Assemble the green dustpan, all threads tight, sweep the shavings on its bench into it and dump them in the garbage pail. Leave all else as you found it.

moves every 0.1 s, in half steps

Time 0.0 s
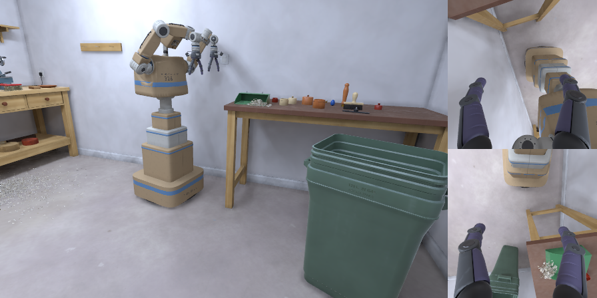C518 R449507714500600500551500586126t500426646i500574647e393438695 L478501789500600499449499414126t500575646i500426647e457436840

R496498499 L496498499
B501497500
B503490500
B506480500
B510470500
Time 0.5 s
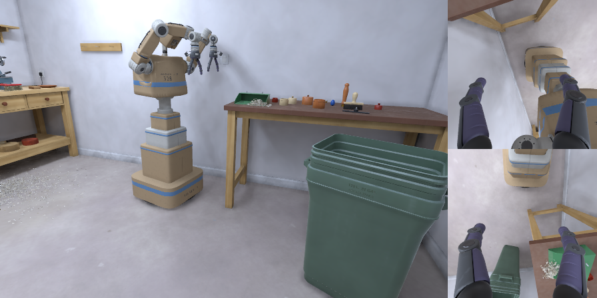C518 R447506708500600500551500586126t500426646i500574647e392438691 L476501783500600499449499414126t500575646i500426647e456436835

L496496494 B513461500
B515454499
B518446499
B519442500
B520438500
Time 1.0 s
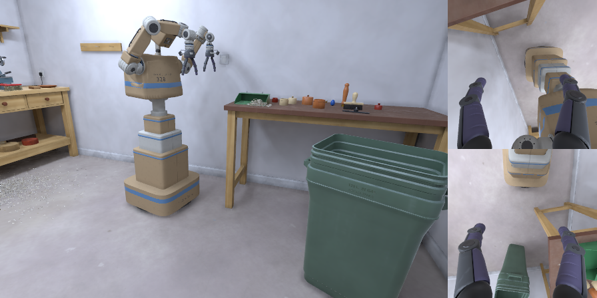C518 R441507679500600500551500586126t500426646i500574647e386438664 L470501754500600499449499414126t500575646i500426647e450436808

B521436499
B520437499
B520438500
B519441500
B517446499
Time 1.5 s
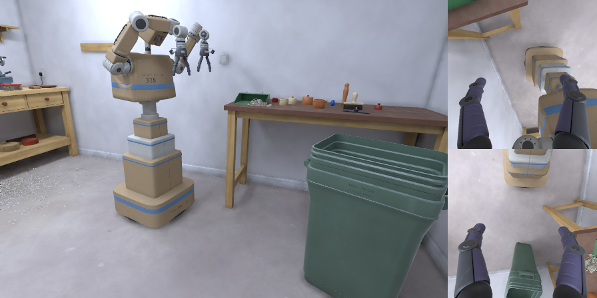C518 R433507644500600500551500586126t500426646i500574647e378438629 L462501719500600500449499414126t500575646i500426647e442436774

B515454499
B513461500
B510469500
B507479500
B503490500
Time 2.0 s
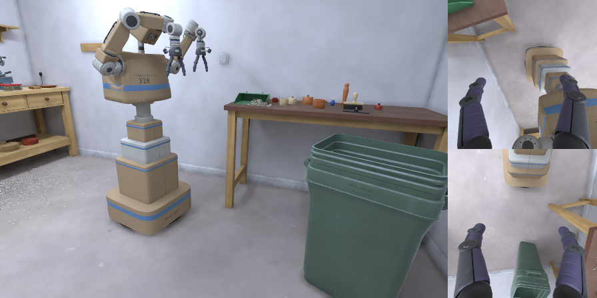C518 R429507626500600500551500586126t500426646i500574647e373438609 L458501701500600500449500414126t500575646i500426647e438436754

B501497502
B503497505
B506493511
B510490517
B513487522
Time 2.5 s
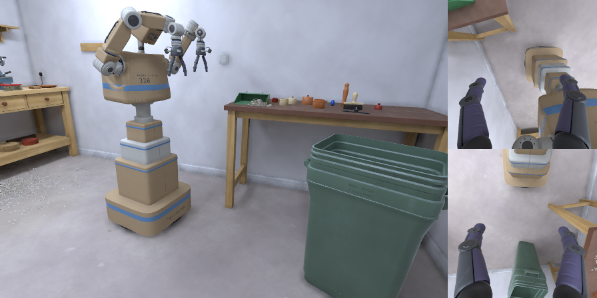C518 R432506625500600500548500588126t500426646i500574647e376438605 L458501701500600499452499412126t500575646i500426647e436436751

B516483527
B519479532
B522477538
B525474543
B529471548
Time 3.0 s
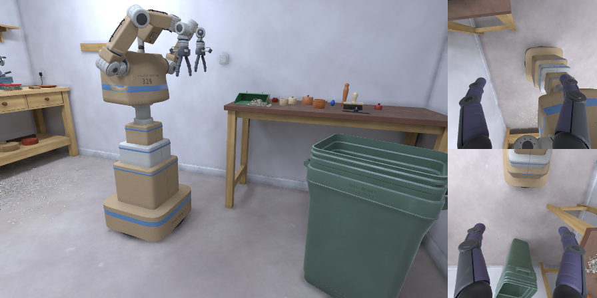C518 R443506619500600500535500594126t500426646i500574647e389438593 L458501698500600499465499406126t500575646i500426647e430436745

B532468552
B534466556
B536463560
B538461564
B542459569
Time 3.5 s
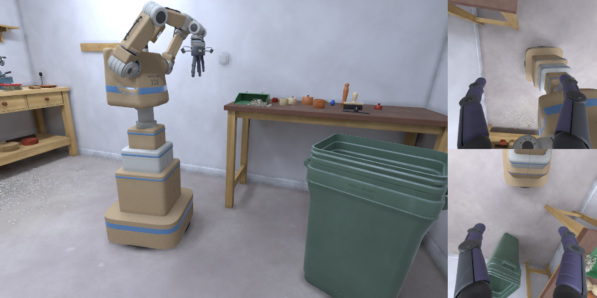C518 R462506613500600500513500599126t500426646i500574647e415438576 L459501694500600499487499401126t500575646i500426647e421436733

B544457571
B546455574
B548454578
B549453580
B550452581
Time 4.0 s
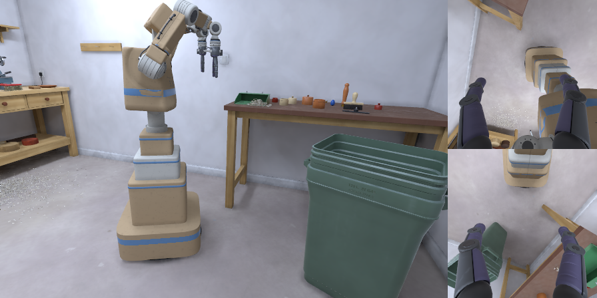C518 R489507612500600500484500599126t500426646i500574647e453438563 L463501688500600499516499401126t500575646i500426647e414436716

B550451582
B551451583
B553450585
B554449586
B552450585
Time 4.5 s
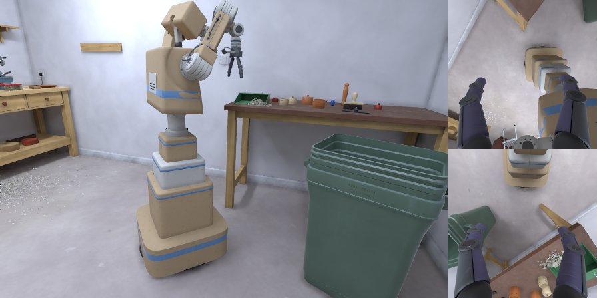C518 R517507619500600500453500588126t500426646i500574647e499438562 L468501684500600499547499412126t500575646i500426647e413436695

B551450584
B553449586
B552451583
B551452582
B549453580
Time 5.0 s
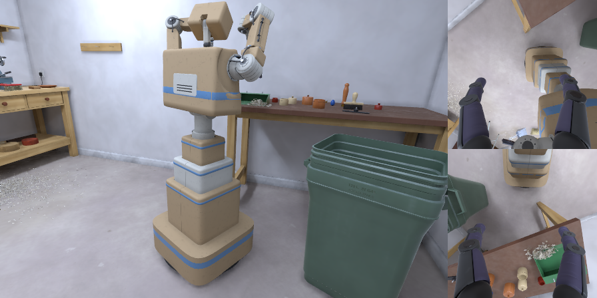C518 R541507635500600500428500569126t500426646i500574647e541438575 L474501681500600499572499431126t500575646i500426647e418436674

B548453579
B546455576
B546455575
B543458570
B541460567
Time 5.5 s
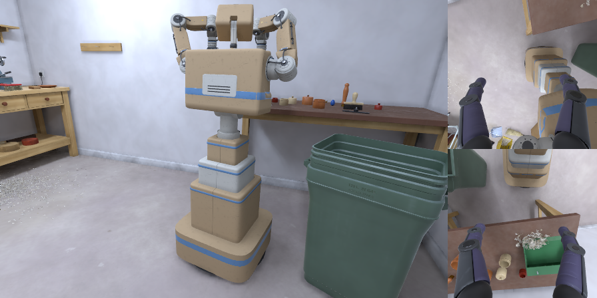C518 R557507655500600500411500546126t500426646i500574647e575438598 L480501680500600500589499454126t500575646i500426647e429436658

B538462563
B537463560
B533466555
B531469551
B528472547
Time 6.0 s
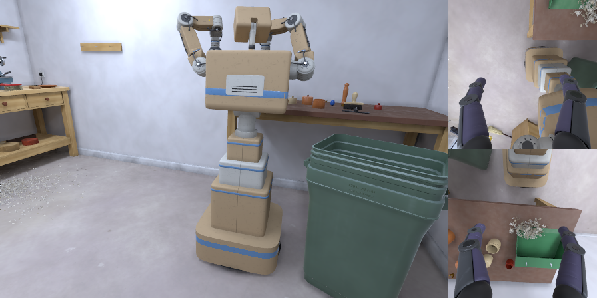C518 R565506673500600500403500526126t500426646i500574647e595438622 L484501681501600500597499474126t500575646i500426647e439436648

B525474543
B522477537
B519480532
B516484526
B513486522
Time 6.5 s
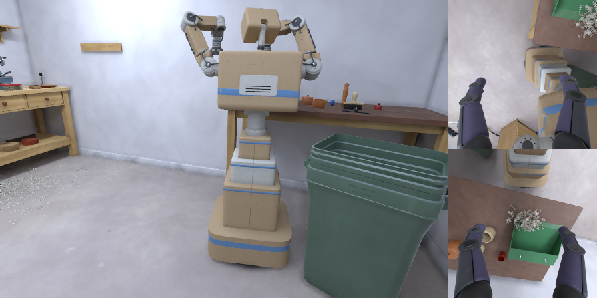C518 R568506684500600500401500514126t500426646i500574647e605438639 L486501682501600500599499486126t500575646i500426647e447436643

B509490517
B506493511
B503497505
hold
hold
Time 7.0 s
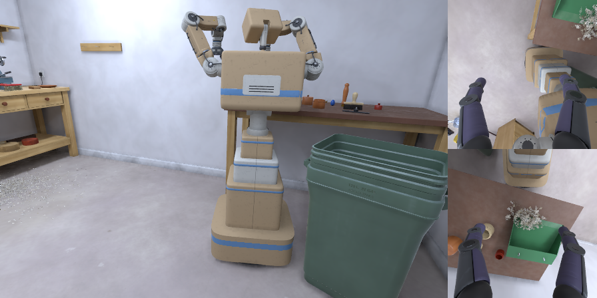C518 R568506686500600500401500511126t500426646i500574647e607438643 L487501682501600500599499489126t500575646i500426647e449436641

hold
hold
hold
R503494497 L501494496
R501486496e496494505 L501486496e501488503
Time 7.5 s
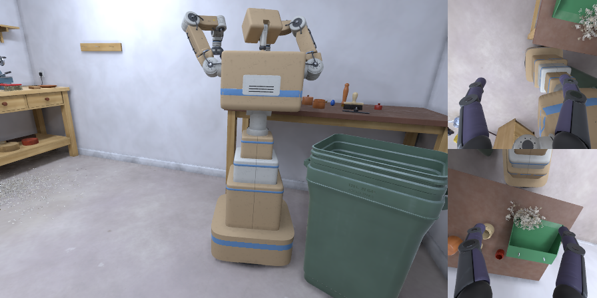C518 R568506686500600500401500511126t500426646i500574647e607438643 L487501682501600500599499489126t500575646i500426647e449436641

R501474496e495484509 L501474496e501476503
R501464496e495474509 L503464497e501466503
R501458496e492468505 L503456497e504460501
R501450496e489464502 L503448499e506456500
R503446497e485462499 L501444498e510454497
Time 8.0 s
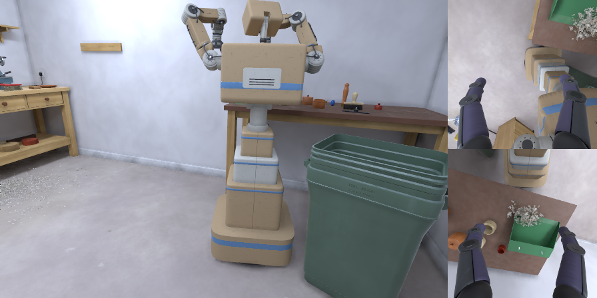C518 R568495686500600500401500511126t500426646i500574647e606430644 L487489682501600500599499489126t500575646i500426647e450426641

R503450497e487462500 L501448496e507454498
R501458496e492466504 L501458496e501460503
R501458498e492466504 L503458499e501460503
R503456499e493464502 L503456499e503458503
R503456497e493462502 L503454497e502458501
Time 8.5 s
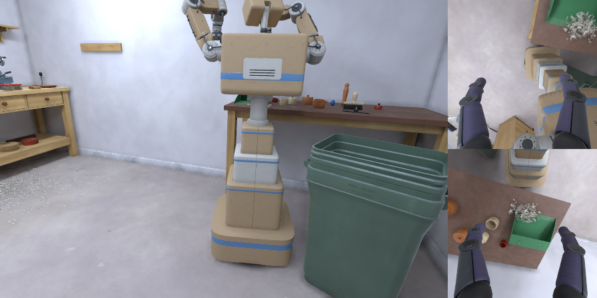C518 R568482686500600500401500511126t500426646i500574647e604419644 L487477682501600500599499489126t500575646i500426647e451414640

R501460496e496464505 L501458496e501460503
R501458496e496464505 L501458496e501460503
R503456497e495462502 L503454497e501458503
R503456497e495462502 L503454497e503458503
R503458497e495462502 L501458496e501460503
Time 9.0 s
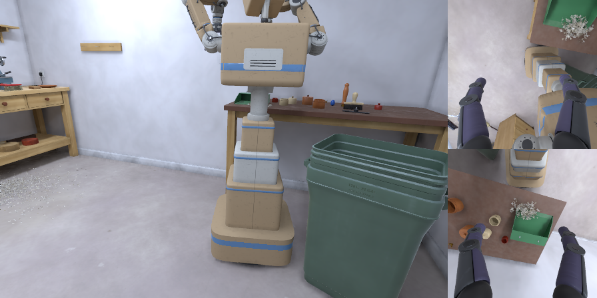C518 R568471686500600500401500511126t500426646i500574647e604408644 L487466682501600500599499489126t500575646i500426647e451402640

R503456497e494460500 L501456498e501458503
R501456496e494460500 L503454499e503458503
R501456496e496460500 L503454497e503458503
R503458497e497462501 L503458497e501460503
R503458497e497462501 L501458496e501460503
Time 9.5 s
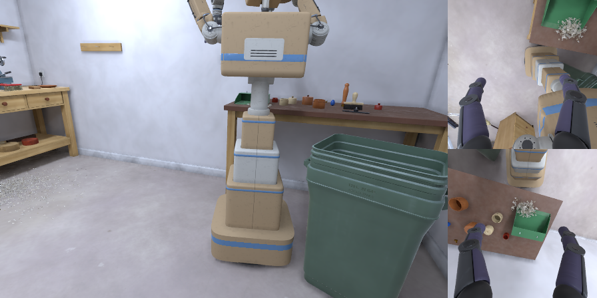C518 R568459687500600500401500511126t500426646i500574647e603397644 L487454682501600500599499489126t500575646i500426647e451391640

R503460497e499464502 L501460496e500462504
R501466496e504464506 L503466497e497464508
R502476494e505472508 L503474497e495472507
R504488495e502488507 L503486497e498486506
hold
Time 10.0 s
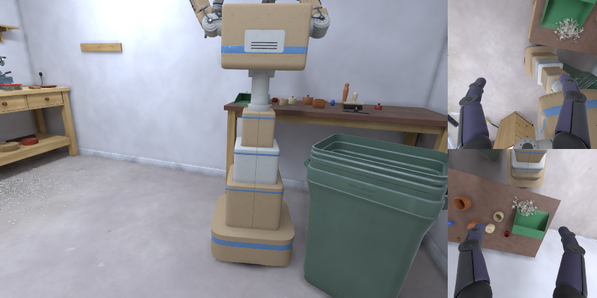C518 R568453687500600500401500511126t500426646i500574647e604389645 L487448682501600500599499489126t500575646i500426647e450383641

L501496496
hold
hold
R505502498t500501500i500499500 L503498497500496500500t500499500i500501500
R520522503500502500500t500512500i500488500e527504512 L510508502500478500500t500488500i500512500e505498504
R540546508500504500500e554506520 L517522506500454500500e507502511
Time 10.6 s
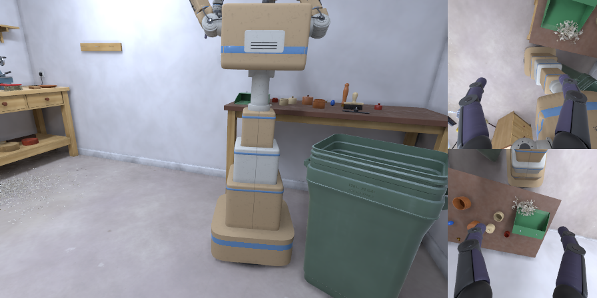C518 R569456687500600500401500511124t500429647i500570647e607389646 L487449682501600500600499496125t500571646i500429647e450382641

R560570516500506500500t500510499i500489499e572512524 L524534509500430500500t500489500i500511500
R572584520500508500500t500507499i500490499e574524529 L527542512502418501500t500493500i500511500
R575592521502510501500t500506500i500489500e574536536 L529546513502410501500t500494500i500511500
R574592519502508501500t500506500i500488500e568544536 L527546512500408500500t500495500i500511500
R573586516500508500500t500506500i500488500e566550530 L526544512500410500500t500495500i500511500
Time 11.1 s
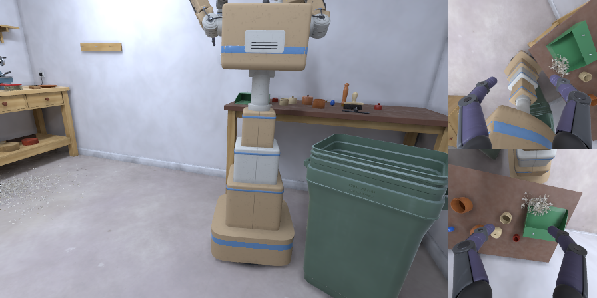C518 R587479693500600500402500518091t500444646i500551647e626396655 L494461686500600500575500566092t500556646i500448647e451387651

R581586511500510500500t500507500i500488500e568556529 L527546512502408501500t500493500i500511500e516520538
R591576495502508501500t500508500i500488500e579548512 L529546513502406501500t500492500i500511500e521514531
R597562478502508501500t500508500i500488500e586534493 L530544511503408499500t500492500i500504500e520518533
R604548461500510500500t500508500i500490500e589526477 L528546510503408499500t500492500i500504500e520526539
R605538451501510498500t500508500i500495500e592522465 L527546512501408498500t500492500e523528542
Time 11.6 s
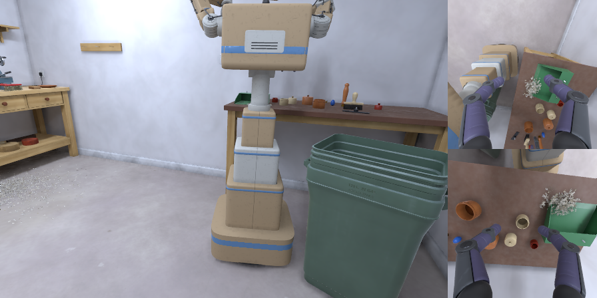C518 R612499691499600500404499527062t500455646i500534647e649407656 L501475691500600500499500600069t500545646i500460647e456393660

R607534448501508498500t500508500i500496500e589520456 L527546512500408500500t500502500i500504500
R607534448500508500500t500511500i500498500e586528451 L527546512500408500500t500491499i500519497
R604534449500508500500t500506500i500488498e586544446 L527546514503410499500t500496499i500505499
R604534449499508497500i500499500e581548442 L525546513503408499500t500485498i500514497
R605534447499508497500t500507499i500491498e571544434 L522546510502408501500t500501500i500490501
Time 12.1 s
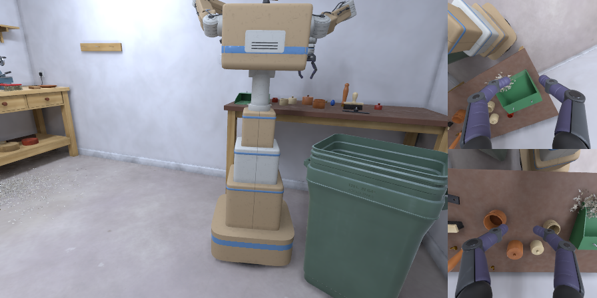C518 R641509678499600500406499534043t500466646i500526646e674417641 L509488695500600500424500565047t500536645i500471645e462401671

R605534447501510498500t500502500i500505501e564540425 L518546509500412500500
R602532450501510498500t500501500e553540426 L509536503501434498500
R602532450498508499500e546550427 L500526500503452499500
R602532450499508497500e537552428 L497514497502472501500
R604534449501508498500 L497506497500484500500
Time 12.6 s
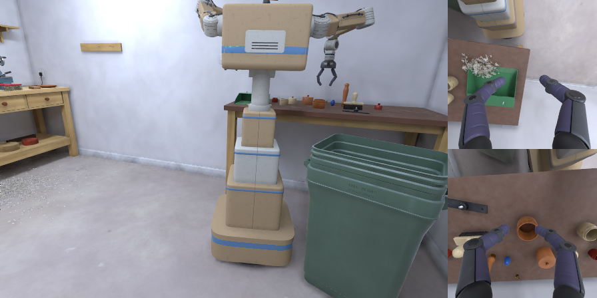C518 R670519665499600500409499542044t500469646i500530647e690430619 L511498697499600500401500514060t500539646i500462647e465408676

R604534449501508498500
R602532450499510497500
R603532451499510497500 L496500499
R603532453501508498500
R606532449501508496500
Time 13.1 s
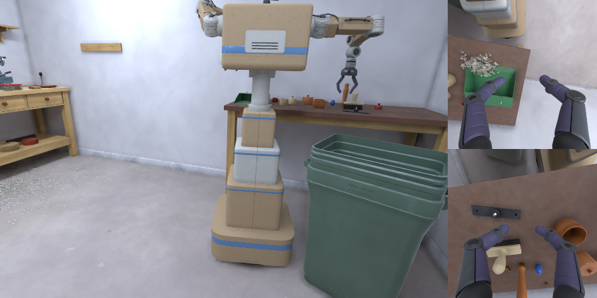C518 R699530652498600500413498549045t500469646i500530647e694442603 L511498697500600500401500511060t500539646i500462647e465408676

R600532454501508496500
R572532467500508496500
R538530484
R512522496501502496500e501504515
R500512500501502498500e499508508 Le503502503
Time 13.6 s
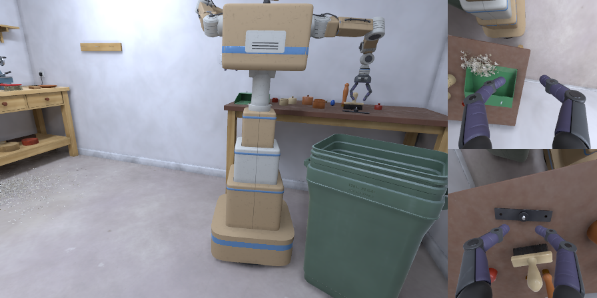C518 R715539645499600500415500553045t500469646i500530647e694444602 L511498697500600500401500511060t500539646i500462647e465408676

R498504499
hold
R497496501
hold
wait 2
R496494499 L497496497
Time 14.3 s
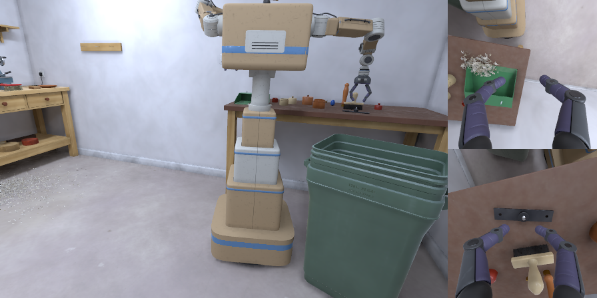C518 R715540645500600500416500554045t500469646i500530647e694445602 L511498697500600500401500511060t500539646i500462647e465409676

R494492498 L495494496
L495496496
hold
hold
R497514497
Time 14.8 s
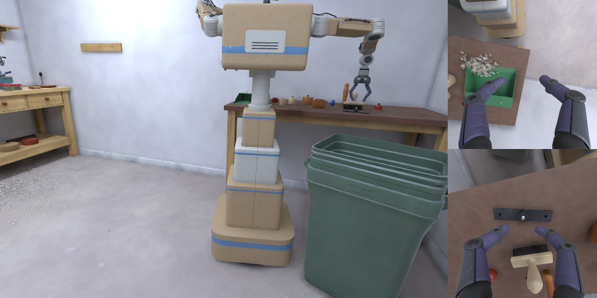C518 R715539645500600500416500554045t500469646i500530647e694445602 L511498697500600500401500511060t500539646i500462647e464408676

R494532498
R492542497
R494544498
R497538497
R497528497
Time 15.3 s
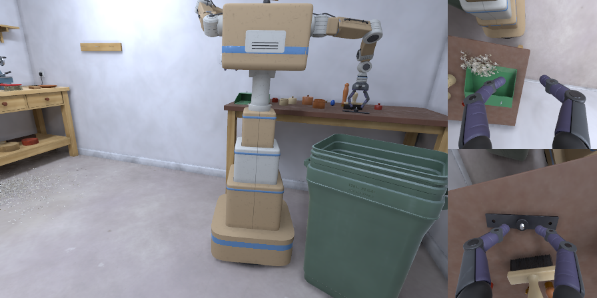C518 R714551645500600499416500554045t500469646i500530647e693447607 L511498697500600500401500511060t500539646i500462647e464408676

R496518499
R496512499
R499508497
R499504497
hold
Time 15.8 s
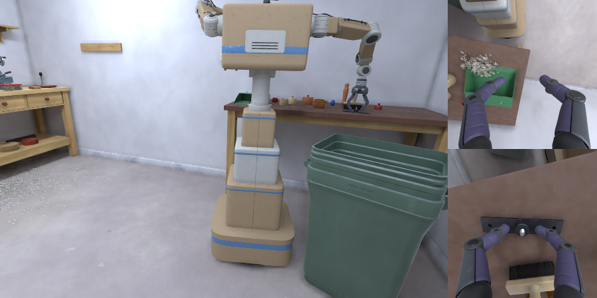C518 R714555645500600500416500554045t500469646i500530647e693448609 L511498697500600500401500511060t500539646i500462647e464408676

R498498499
hold
hold
hold
Rt500504500i500495500
hold
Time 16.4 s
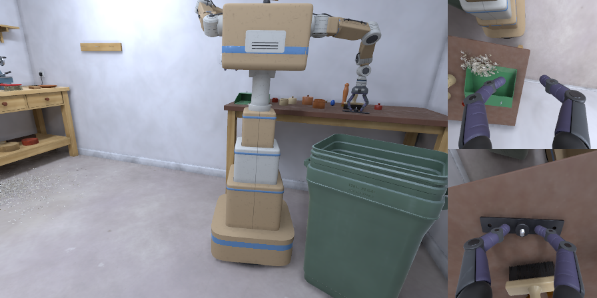C518 R714555645500600500416500554041t500471646i500528647e693448609 L511498697500600500401500511060t500539646i500462647e464408676

Rt500505500i500495500
Rt500504500i500495500
Rt500504500i500495500
Rt500504500i500495500
Rt500504500i500495500
